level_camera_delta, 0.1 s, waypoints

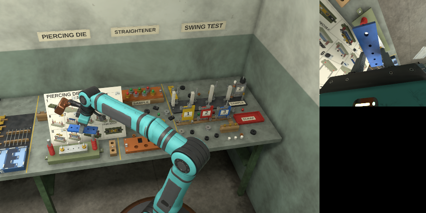R -356 1092 1045, -30 95 3, -10 0 -99, 44. Base. Camera 1300, 2 67 75, 100 -3 0

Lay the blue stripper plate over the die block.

R441541488499481501490 B500499500
